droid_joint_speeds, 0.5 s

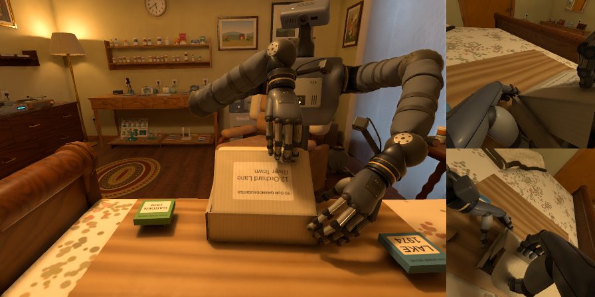R joints 78 30 -57 94 56 -98 49, 600 -134 179, -13 -1 -99, 99 4 -13, 50, tips 15 15 124, 21 80 126, 4 79 125, -12 80 122, -27 82 110. L joints 101 4 -143 57 33 24 144, 678 -74 64, -23 -66 -71, -94 33 0, 96, tips 15 12 123, 21 -106 124, 4 -106 125, -13 -107 122, -29 -104 102. Torso joints 541. Base. Camera 1132 -220 362, -94 -11 -32, -11 99 -2

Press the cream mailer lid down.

[-0.04, 0.11, -0.07, 0.20, -0.15, 0.18, 0.12, 0.47, -0.002, -0.002, 0.002, 0.000, 0.000, 0.000, 0.000, 0.000, 0.002, 0.000, 0.000, 0.000, 0.000, 0.000, 0.000, -0.04, 0.07, 0.16, 0.05, -0.30, -0.06, 0.17, 0.00, 0.000, 0.000, 0.000, 0.000, 0.000, 0.000, 0.000, 0.000, 0.000, 0.000, 0.000, 0.000, 0.000, 0.000, 0.000, 0.000, 0.000, 0.000, 0.000]
